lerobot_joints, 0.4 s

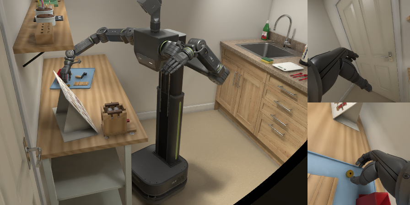R joints 57 80 -85 68 135 -43 -72, 462 -533 56, 0 0 -100, 84 55 -1, 35, tips 13 16 105, 20 64 105, 6 64 105, -8 34 56, -18 33 50. L joints 133 114 -89 118 84 -66 37, 390 500 451, 57 -25 -79, -79 -45 -42, 81, tips 13 10 103, 18 -89 104, 3 -90 105, -11 -90 102, -24 -88 86. Torso joints 808. Base. Camera 1191 1396 924, -56 -68 -47, -78 62 2
{"right_j1.pos": 57.0, "right_j2.pos": 79.7, "right_j3.pos": -84.6, "right_j4.pos": 67.9, "right_j5.pos": 134.9, "right_j6.pos": -42.9, "right_j7.pos": -71.7, "right_grip.pos": 44, "right_thumb_x.pos": 13.1, "right_thumb_y.pos": 15.8, "right_thumb_z.pos": 104.7, "right_index_x.pos": 20.4, "right_index_y.pos": 63.6, "right_index_z.pos": 105.0, "right_middle_x.pos": 5.6, "right_middle_y.pos": 63.6, "right_middle_z.pos": 105.4, "right_ring_x.pos": -8.0, "right_ring_y.pos": 34.0, "right_ring_z.pos": 55.8, "right_little_x.pos": -17.7, "right_little_y.pos": 33.1, "right_little_z.pos": 49.6, "left_j1.pos": 132.7, "left_j2.pos": 114.0, "left_j3.pos": -89.1, "left_j4.pos": 118.0, "left_j5.pos": 84.0, "left_j6.pos": -65.9, "left_j7.pos": 37.0, "left_grip.pos": 100, "left_thumb_x.pos": 12.6, "left_thumb_y.pos": 10.3, "left_thumb_z.pos": 103.3, "left_index_x.pos": 17.7, "left_index_y.pos": -89.1, "left_index_z.pos": 104.2, "left_middle_x.pos": 3.4, "left_middle_y.pos": -89.6, "left_middle_z.pos": 105.2, "left_ring_x.pos": -10.5, "left_ring_y.pos": -90.1, "left_ring_z.pos": 102.1, "left_little_x.pos": -23.7, "left_little_y.pos": -87.9, "left_little_z.pos": 85.7, "t1.pos": 807.9, "forward.pos": 0.0, "left.pos": 0.0, "turn_left.pos": 0.0}

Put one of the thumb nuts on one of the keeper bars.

{"right_j1.pos": 54.5, "right_j2.pos": 77.9, "right_j3.pos": -84.5, "right_j4.pos": 65.7, "right_j5.pos": 137.4, "right_j6.pos": -41.5, "right_j7.pos": -74.6, "right_grip.pos": 44, "right_thumb_x.pos": 13.1, "right_thumb_y.pos": 15.7, "right_thumb_z.pos": 104.7, "right_index_x.pos": 20.3, "right_index_y.pos": 63.4, "right_index_z.pos": 105.0, "right_middle_x.pos": 5.5, "right_middle_y.pos": 63.1, "right_middle_z.pos": 105.4, "right_ring_x.pos": -8.0, "right_ring_y.pos": 34.0, "right_ring_z.pos": 55.9, "right_little_x.pos": -17.6, "right_little_y.pos": 33.1, "right_little_z.pos": 49.7, "left_j1.pos": 132.7, "left_j2.pos": 113.9, "left_j3.pos": -89.1, "left_j4.pos": 117.9, "left_j5.pos": 83.9, "left_j6.pos": -65.9, "left_j7.pos": 37.1, "left_grip.pos": 100, "left_thumb_x.pos": 12.6, "left_thumb_y.pos": 10.3, "left_thumb_z.pos": 103.3, "left_index_x.pos": 17.7, "left_index_y.pos": -89.1, "left_index_z.pos": 104.2, "left_middle_x.pos": 3.4, "left_middle_y.pos": -89.6, "left_middle_z.pos": 105.2, "left_ring_x.pos": -10.5, "left_ring_y.pos": -90.1, "left_ring_z.pos": 102.1, "left_little_x.pos": -23.7, "left_little_y.pos": -87.9, "left_little_z.pos": 85.7, "t1.pos": 807.9, "forward.pos": 0.0, "left.pos": -0.2, "turn_left.pos": 0.0}
